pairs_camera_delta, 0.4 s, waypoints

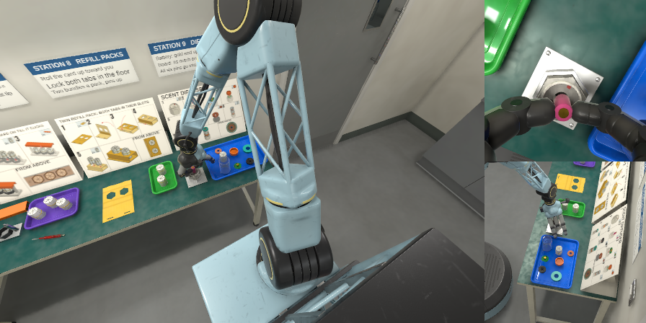R -231 35 955, -12 48 87, 66 -61 43, 13, tips 0 -21 158, 30 96 176, 0 15 160, -30 95 176. Camera 845, 0 -62 -79

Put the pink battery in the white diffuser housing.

position x=+0 y=+5 z=+7 grip=-13 thumb thumb_x=+0 thumb_y=+5 thumb_z=-2 index index_x=+0 index_y=+0 index_z=+0 middle middle_x=+0 middle_y=-7 middle_z=-3 ring ring_x=+0 ring_y=+0 ring_z=+0
